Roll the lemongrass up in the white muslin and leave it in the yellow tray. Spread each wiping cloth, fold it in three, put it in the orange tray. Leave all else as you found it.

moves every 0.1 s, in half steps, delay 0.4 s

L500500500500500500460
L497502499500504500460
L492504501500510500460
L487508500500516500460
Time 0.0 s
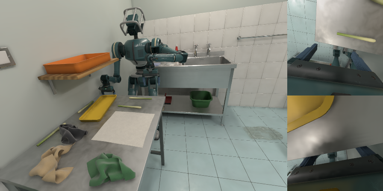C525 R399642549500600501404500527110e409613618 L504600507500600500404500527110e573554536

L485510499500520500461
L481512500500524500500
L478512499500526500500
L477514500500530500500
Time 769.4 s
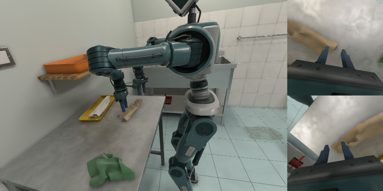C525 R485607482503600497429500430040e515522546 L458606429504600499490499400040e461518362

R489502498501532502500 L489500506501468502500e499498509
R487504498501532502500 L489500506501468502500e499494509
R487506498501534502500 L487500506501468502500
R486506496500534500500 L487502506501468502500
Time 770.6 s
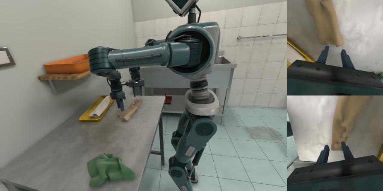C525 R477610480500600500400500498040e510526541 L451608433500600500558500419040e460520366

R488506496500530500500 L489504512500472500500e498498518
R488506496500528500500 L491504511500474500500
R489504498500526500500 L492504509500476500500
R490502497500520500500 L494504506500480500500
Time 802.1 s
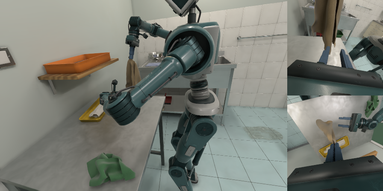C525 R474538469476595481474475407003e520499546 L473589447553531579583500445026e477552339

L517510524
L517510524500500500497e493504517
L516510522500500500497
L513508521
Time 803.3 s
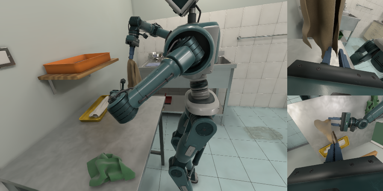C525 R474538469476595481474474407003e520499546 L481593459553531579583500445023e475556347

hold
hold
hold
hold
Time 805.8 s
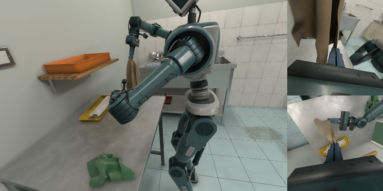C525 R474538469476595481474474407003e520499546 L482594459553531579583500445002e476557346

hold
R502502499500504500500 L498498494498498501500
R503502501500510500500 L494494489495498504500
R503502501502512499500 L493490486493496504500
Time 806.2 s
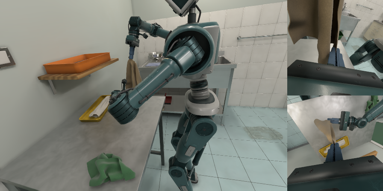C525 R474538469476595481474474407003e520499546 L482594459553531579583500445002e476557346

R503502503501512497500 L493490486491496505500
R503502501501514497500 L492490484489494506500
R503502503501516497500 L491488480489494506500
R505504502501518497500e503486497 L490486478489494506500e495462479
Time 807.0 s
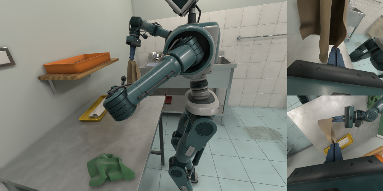C525 R475539470475596486457476413003e520496545 L480590453546543578587499450002e474548340

R506506504501524496500 L488480472484492508500
R508504504501526496500 L489480474484494508500
R507504502503526497500 L490478476484494508500
R505504502503526497500 L494478477482494508500
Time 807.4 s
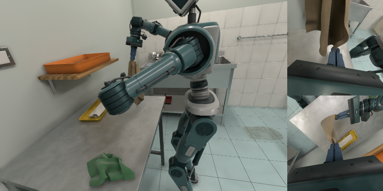C525 R476540470475596491443478421003e520494544 L477587448539553575589500455002e474539335

R506506504501526496500 L494474477482496508500e498454494
R508506504501526496500 L493474479481496506500
R508506506501524496500 L493476479481496506500
R508508506499524496500 L495476479482494508500
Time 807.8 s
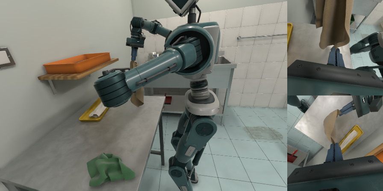C525 R477541471476597497428481433003e519493542 L475582442532565569591500459002e475531332

R507510508497524497500 L494476477484494508500
R508510510495524498500e511496507 L495476479484496508500
R510510511495526498500 L493474479481496506500
R510510509495526498500 L493474479481496506500
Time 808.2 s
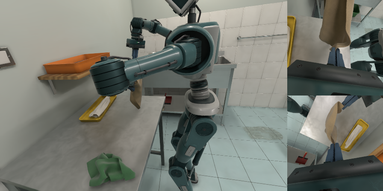C525 R479542472479598501417483448003e519492542 L474577437525575561593499462002e475522331

R508512510494524496500 L495474479482496508500
R508512510494524496500 L495476479482494508500
R510510509495526498500 L496476482482494508500
R510510509495526498500 L497476486484496508500
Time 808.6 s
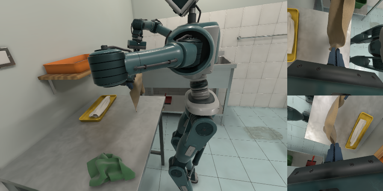C525 R481544474481598502408483465003e521492543 L473571433519584551594499465002e475516331

R508510510495524498500 L498476488484498510500e497464516
R508512510495524498500 L499478490482498510500e495464516
R508512510494524496500 L501476489482496510500
R510512511494524496500 L499476490482496510500
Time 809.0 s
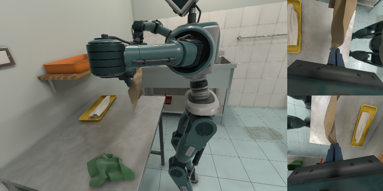C525 R483547476484599501403484483003e522493545 L472566429512591540595501469002e475511332

R510512509492522496500 L499478490484496510500
R510512509493520498500 L499480490486496507500
R510512509493520498500 L499480492486496507500
R509512508495518498500 L499482492487498506500
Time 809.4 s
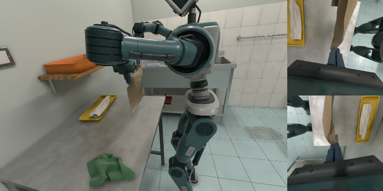C525 R484549479486599500401486501003e524494547 L472561426504596528595504470002e474504335

R506512506495516498500 L500484494489498506500
R506510506495514498500 L500488494491498505500
R506508506495512498500 L498488494491498505500
R506506504495510498500 L499490496493498504500
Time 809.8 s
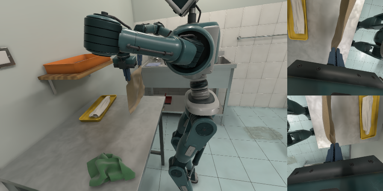C525 R487552481488599497402488516003e527497550 L471557424499598518596506472002e473499339

R503504503497508499500 L501492496495500504500
L501496497496500501500
R501502502
hold
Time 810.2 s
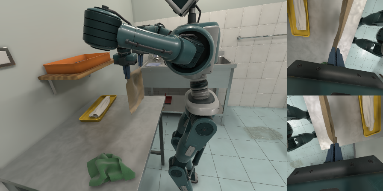C525 R488554482489599494404491526003e529498552 L471554423495599512596508473002e473496341

hold
L499500498
hold
hold
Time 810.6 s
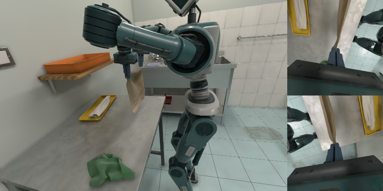C525 R488554482489599494404491527003e529499552 L471554423494599510596508473002e473495342

hold
hold
hold
hold
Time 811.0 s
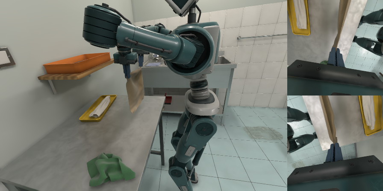C525 R488554482489599494404491527003e529499552 L471554423494599510596508473002e473495342

hold
hold
hold
hold
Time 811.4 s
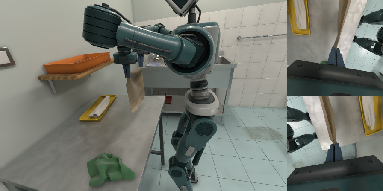C525 R488554482489599494404491527003e529499552 L471554423494599510596508473002e473495342

hold
hold
hold
hold
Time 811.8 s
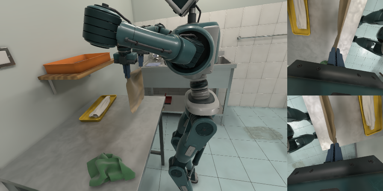C525 R488554482489599494404491527003e529499552 L471554423494599510596508473002e473495342

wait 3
R491504503e499492496 L490504501
R481508506502500499500e494496496 L480508505499500503500
R474512509 L473512507
R470514510504500499500 L467514509499498503500
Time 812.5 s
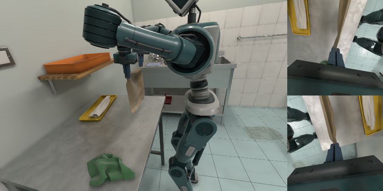C525 R488554482489599494404491527003e529499552 L471554423494599510596508473002e473495342

R463516510504500501500 L463516510499498503500
R458518512 L460518512497500503500e489504518
R456522513504502501500 L456522513498500505500e490502520
R454526514505502502500 L454526514e490506520
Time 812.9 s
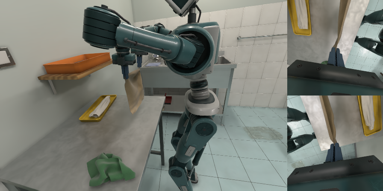C525 R484556483489599495404491527003e527499551 L467555424494599510596509473002e472496344

R454528514506500504500 L453530512499500504500
R458532512504500505500 L458534512498500507500
R474536509504500505500 L474536509499500509500
R491538503506500506500 L492538503499498509500
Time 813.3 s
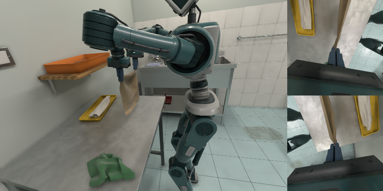C525 R475560485489599498404490527003e523501549 L459560427491599508596511473002e469497348

R513536495506500506500 L513536495499498509500
R530534490506502504500 L530534490
R540532488e504502505 L540532486499500503500
R544530487 L544528487
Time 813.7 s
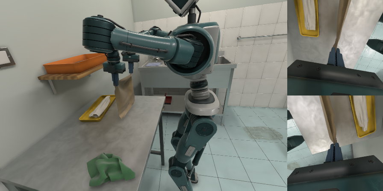C525 R468568487486599500405486527003e520504548 L452567429487599507595514473002e467500351

R547528488502500499500 L546528486498500501500
R547528488 L546530486
R544530487501500497500 L544530487497500499500e497508503
R542532488501500496500 L542530488e497506503
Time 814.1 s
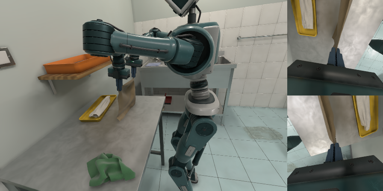C525 R475575485483598504405483527003e520506548 L458574427483598506595518473002e467502350

R538532489 L538532489499500496500e496508501
R535530490499500496500 L537530490
R531526492 L530526490
R527522493 L526522491499500498500
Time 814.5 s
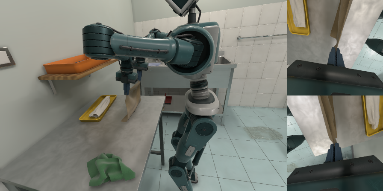C525 R485581482484599504405483526003e520508548 L468580424484599505595517473002e466504350

R521518495499502498500 L521518493
R515514495 L517514494499500498500
R509508497
L502502499
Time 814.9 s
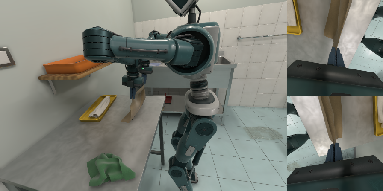C525 R492587481486599504405485526003e519512548 L475586422485599504595515473002e465507351

hold
hold
hold
hold
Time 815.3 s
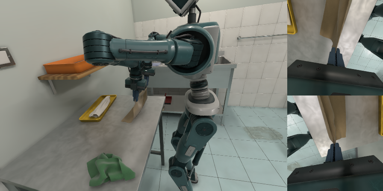C525 R495589480487599503405486527003e518513548 L478589421487599504595514473002e465508351

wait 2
R503504501501502497500 L497502503499502498500
R506510504501504496500 L494504506499506496500
R506516506498508494500 L491504510499508496500
R506518506498510494500 L491506511498508494500
R502516506497510492500 L486508513497508492500
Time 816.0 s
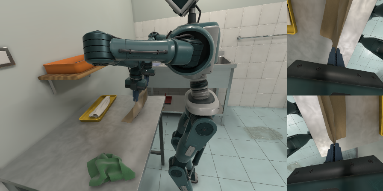C525 R495589480487599503405486527003e518513548 L478589421487599504595514473002e465508351

R496516506497508491500 L479508513497508491500
R486514509496508489500 L473508513494508489500
R478510510495506487500e501502502 L468508513494506487500
R474510511494504487500e500500500 L466510512495504487500
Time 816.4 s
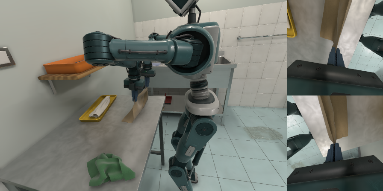C525 R496593481491600503406491533003e519515549 L476590424491600503594510468002e464509353

R472512510494502487500 L466512512495504487500
R470514512495502487500 L467516514494502487500
R469518515495502487500 L467520514494500487500
R467520515494500489500 L467522514496500489500e493514528
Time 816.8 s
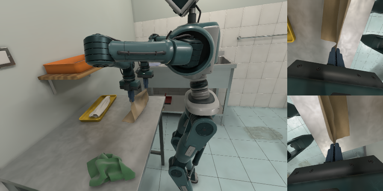C525 R493595482500600500407500537003e519516549 L470592426500600500593500463002e463511356

R467522514494500489500 L467520514496500489500
R469524515497500491500 L468522513495500491500
R471526514497500492500 L470526512496500493500
R471528514 L470528512
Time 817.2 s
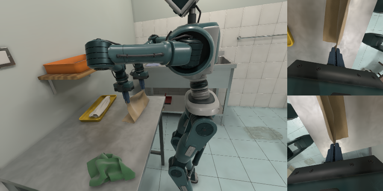C525 R486599485510599496408511538003e517519548 L463596429510599496592489462002e461515362

R472530512 L472530512
R474530511 L474530511
R476528510 L475528508
R480524509 L477524508
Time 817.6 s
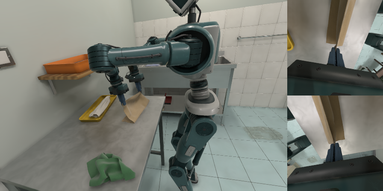C525 R480604488517598493409518538003e515523546 L456601432516598493591482462002e460519368

R482520510 L482522508
R486516507 L486516507
R489514506 L491512503
L494506502
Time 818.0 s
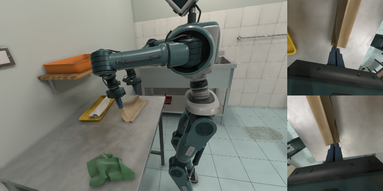C525 R474610490517598493409518538003e513526544 L451607434516598493591482462002e460524372

L498502501
hold
hold
R500500500501500504500 L499500498501500502500
